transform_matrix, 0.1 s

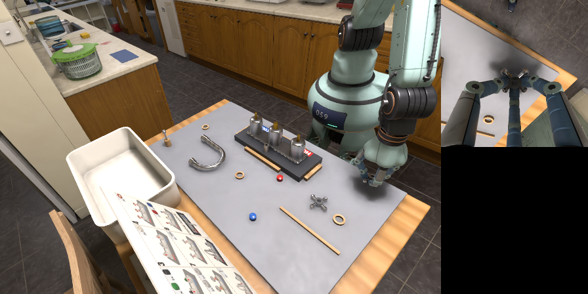R 334 290 909, 0 1 -100, 1 100 1, 13, tips 0 -19 146, 16 10 147, -6 3 145. Base. Camera 896 406 1472, -41 -63 -66, -77 62 -12
matrix: -1.000 0.014 -0.002 0.334 0.014 1.000 0.007 0.290 0.002 0.007 -1.000 0.909; gripper: 0.013; thumb: 0.000 -0.019 0.146; index: 0.016 0.010 0.147; middle: -0.006 0.003 0.145
base: 0.000 0.000 0.000

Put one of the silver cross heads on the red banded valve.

matrix: -1.000 -0.029 -0.008 0.345 -0.029 1.000 0.000 0.262 0.008 0.000 -1.000 0.936; gripper: 0.000; thumb: 0.000 -0.013 0.144; index: 0.010 0.004 0.143; middle: -0.001 0.001 0.143
